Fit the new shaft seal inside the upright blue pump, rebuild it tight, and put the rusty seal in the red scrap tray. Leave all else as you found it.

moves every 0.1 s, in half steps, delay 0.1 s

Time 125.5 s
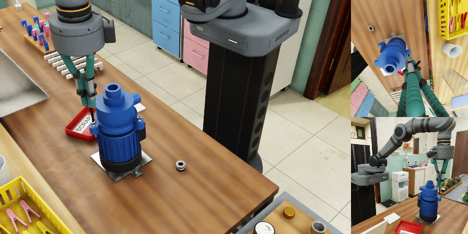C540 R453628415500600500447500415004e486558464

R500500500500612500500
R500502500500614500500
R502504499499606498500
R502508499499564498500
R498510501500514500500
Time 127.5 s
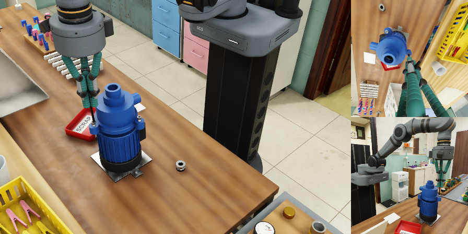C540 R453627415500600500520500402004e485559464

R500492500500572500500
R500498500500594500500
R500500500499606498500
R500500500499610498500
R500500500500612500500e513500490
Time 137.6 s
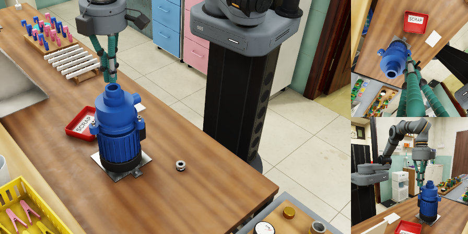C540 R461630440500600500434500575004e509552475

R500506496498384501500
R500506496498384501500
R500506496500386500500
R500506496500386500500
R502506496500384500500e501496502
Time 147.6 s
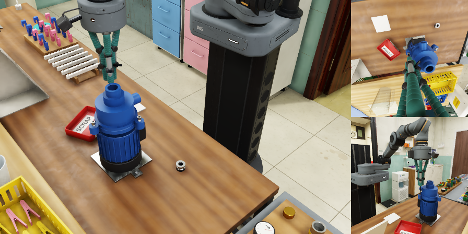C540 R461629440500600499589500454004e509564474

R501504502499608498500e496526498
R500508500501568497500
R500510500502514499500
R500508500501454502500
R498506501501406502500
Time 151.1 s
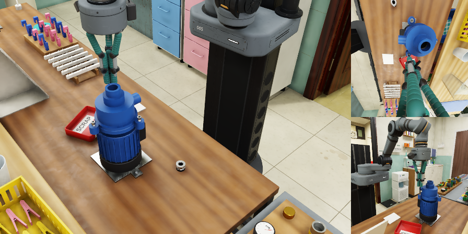C540 R461630440500600499499499400004e508547476

R500488500500548500500
R500494500500594500500e507512496
R502500499499612498500
R502500499499616498500
R500500500500616500500
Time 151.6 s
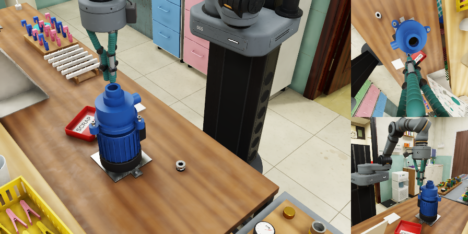C540 R462629440500600500435500424004e509548476

R500500500499618498500e506516499
R500500500499618498500
R502500499499616498500
R502500499500616500500
R500500500500616500500
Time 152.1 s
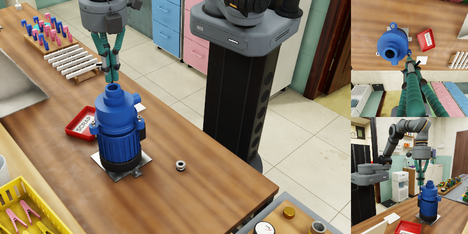C540 R462629440500600500403500525004e509552475

R500500500499616498500e502518499
R499500498499616498500
R499500498500616500500
R499500498500616500500
R499500498498618501500
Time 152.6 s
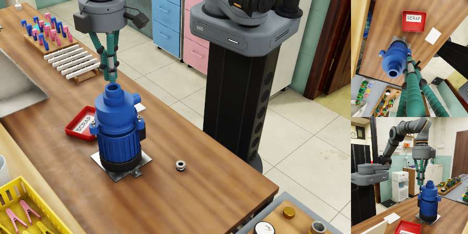C540 R461629440500600500480500598004e509555474

R498500501497618499500e500522500
R498500501499616498500
R500500500499616498500
R499502498500618500500
R500500500500618500500
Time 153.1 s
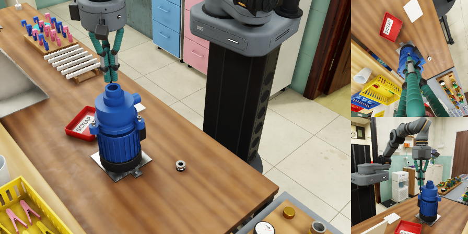C540 R461629440500600499580500560004e509560474

R501500502499616498500
R499500503499616498500e497520499
R498500501499618498500
R500500500499618498500
R501502502502616499500
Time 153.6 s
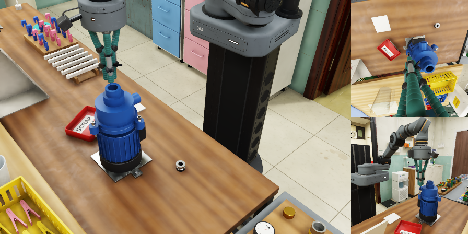C540 R461629440500600499589500454004e509565474

R501504502502606499500e496526493
R500508500500566500500
R500512500500516500500
R500508500500454500500
R498508501502406499500
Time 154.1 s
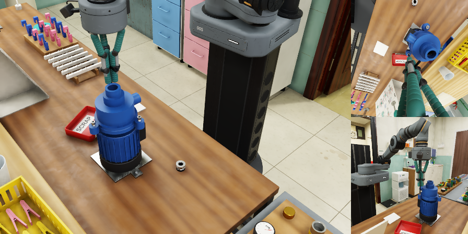C540 R461629440499600499551500414004e509568473

R497508499503386501500
R499506498503380501500
R499508498501380502500e503488501
R499508498500382500500e501492502
R499508498500382500500
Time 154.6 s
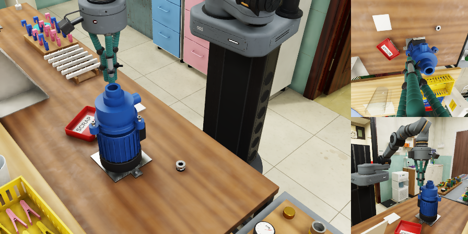C540 R461629440500600500600500503004e509563474

R499508498501380502500
R499508498501378502500
R498506497500380500500
R500508496500382500500e497492499
R501508497500380500500e501494502
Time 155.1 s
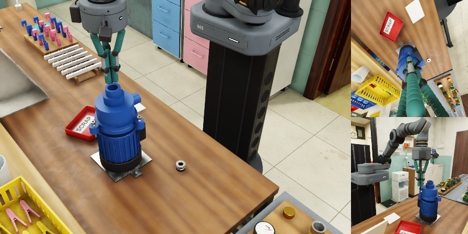C540 R461629440500600500542500591004e509558474

R501508497501380502500
R501508497500380500500
R501508497500380500500
R501506497500380500500
R501508497502380499500e498492501
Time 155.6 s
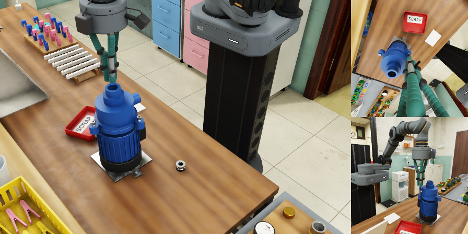C540 R461629440499600500436500577004e510553475

R501508497502380499500e498494501
R502508499500382500500e496492500
R502508499500380500500e499490503
R502508499502380499500e496490500
R502508499502380499500e496494500
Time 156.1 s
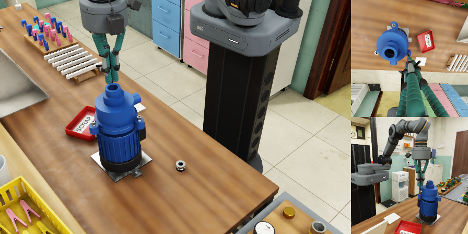C540 R461629441499600499403499476004e509551475

R500508500502380499500
R500506500503382501500
R500508500503382501500
R500508500500388500500
R500508500500430500500
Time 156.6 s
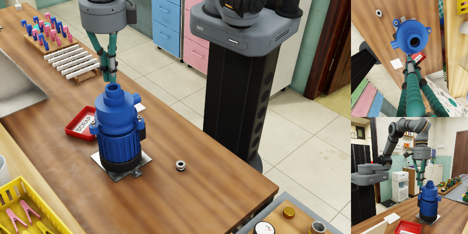C540 R461629440500600500478500402004e508547476

R500508500502474499500
hold
hold
R502500499500496500500
R501494497500504500500
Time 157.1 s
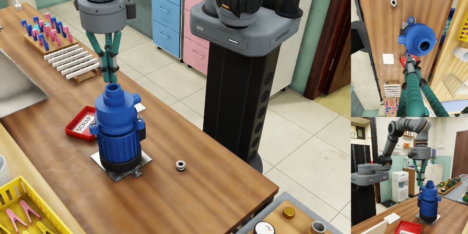C540 R461629440500600500499500400004e508547476

R502494499500546500500
R501496502500592500500e505510497
R503498501499612498500
R502500499499616498500
R499502498500616500500
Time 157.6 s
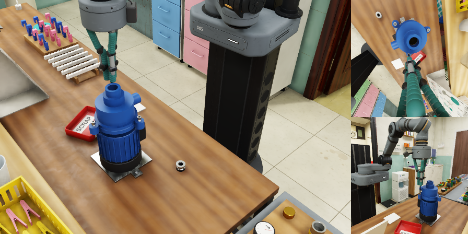C540 R462628440500600499435500424004e509549475

R500502500500618500500e504514495
R502500499499616498500
R502498499499616498500
R498500501499616498500
R500500500499616498500e504520500
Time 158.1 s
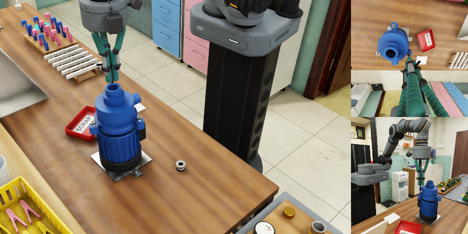C540 R462628440500600500403500525004e509552475

R500500500500616500500
R502500499500618500500
R499502498500618500500
R497500499499618498500
R500500500497616499500
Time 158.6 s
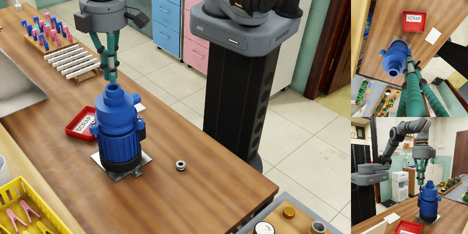C540 R462628440500600500480500598004e509556474

R500500500498618501500e501518497
R499500498500618500500
R499500498499616498500
R498500501499616498500e496518498
R499500503499616498500
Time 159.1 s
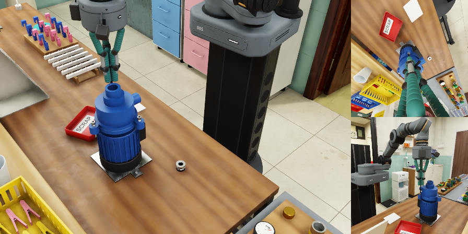C540 R461628440500600499580500560004e509561474

R500500500500616500500
R500502500502618499500
R500502500501618497500e495524496
R498500501499616498500
R501502502500616500500
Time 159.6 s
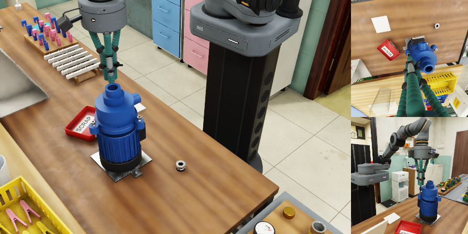C540 R461628440500600500589500454004e508566473

R501504502500610500500
R500508500500568500500
R500510500500514500500
R500508500500454500500e497500499
R499504498500408500500e498492501
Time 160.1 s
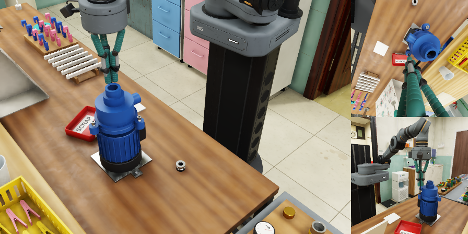C540 R461630440500600500551500414004e509569473

R499502498500386500500
R501502497500384500500
R501502497501384502500
R501502497501384502500
R501502497500384500500e505484504
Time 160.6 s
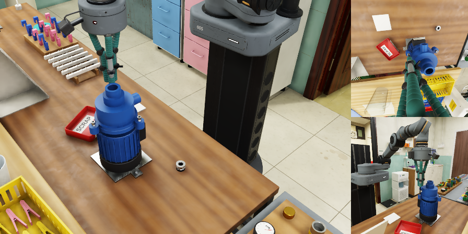C540 R461630440500600500600500504004e509563473

R501502497500384500500
R501502497500382500500
R501502497500384500500e501488502
R501502497500384500500
R501502497500382500500
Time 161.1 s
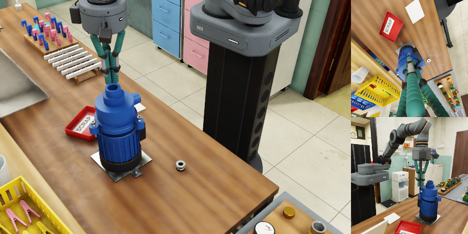C540 R461630440500600501541500591004e510559474

R501502497500382500500
R501502497499384498500e500490504
R502502496499386498500
R502502496500384500500
R502502496500382500500
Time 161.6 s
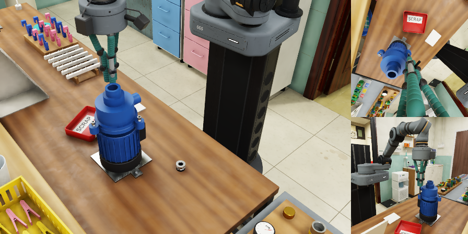C540 R461630440500600500436500577004e510554474

R501502497500384500500e499492503
R501502497499384498500
R502502499500384500500
R501502497500384500500
R501502497500382500500
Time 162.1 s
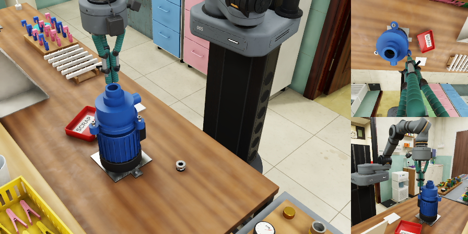C540 R461630440499600500403499477004e509551475

R501502497502384499500e495494499
R501502497500384500500
R501502497500384500500
R501502497500394500500
R501502497500434500500
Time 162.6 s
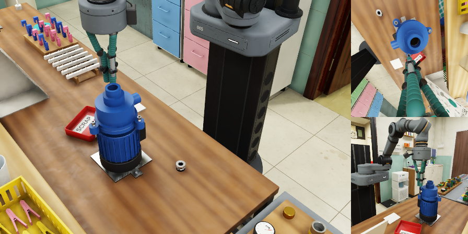C540 R461630440500600500478500403004e508548475

hold
hold
R501502497499500498500
hold
hold
